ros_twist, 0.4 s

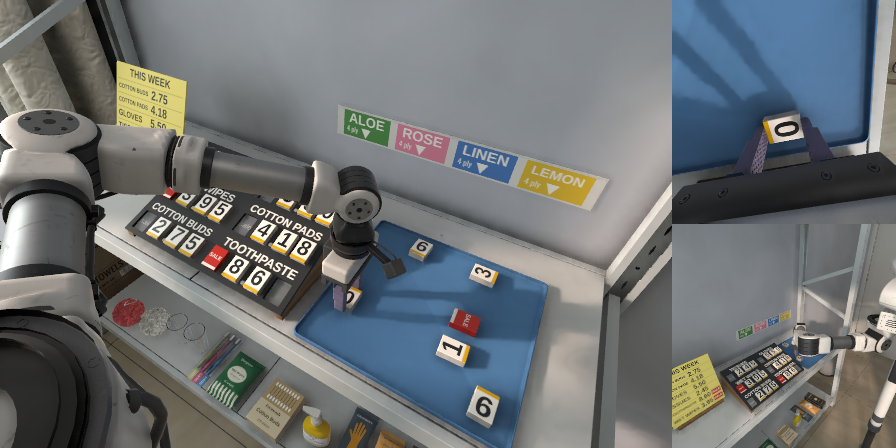R 669 36 24, 0 1 -100, -100 1 0, 45. Base. Camera 277 -149 567, 66 36 -66, 50 -87 2

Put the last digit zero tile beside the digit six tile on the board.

twist: {linear: {x: -0.004, y: 0.006, z: 0.062}, angular: {x: -0.02, y: -0.01, z: 0.13}}
gripper: {position: 0.039}
cmd_vel: {linear: {x: 0.000, y: 0.000}, angular: {z: 0.000}}
